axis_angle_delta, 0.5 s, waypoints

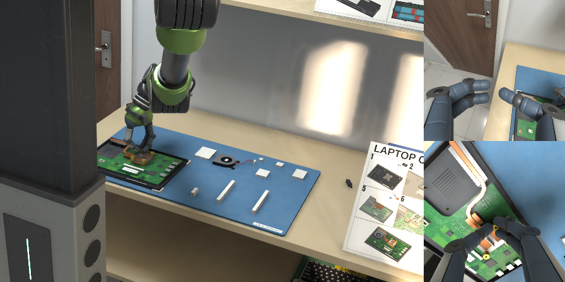R 495 112 897, 5 -4 -100, 84 -53 7, 1, tips 0 -11 146, 12 7 146, -12 8 147. L 461 371 1118, 71 15 -68, 18 -98 -2, 12, tips 0 15 129, 12 -14 130, -12 -14 131. Base. Camera -997 -737 1854, 82 33 -47, 41 -91 7

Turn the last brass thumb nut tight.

right position: 0.3 0.2 0.0; rotation: 0.01 -0.01 -1.00 72.6; gripper: 0.0; thumb: 0.0 0.8 -0.3; index: 0.0 -0.2 0.0; middle: 0.0 -0.5 -0.3
left position: 0.0 0.0 0.0; thumb: 0.0 -0.1 0.0; index: 0.0 0.0 0.0; middle: 0.0 0.1 0.0
base: 0.0 0.0 0.0
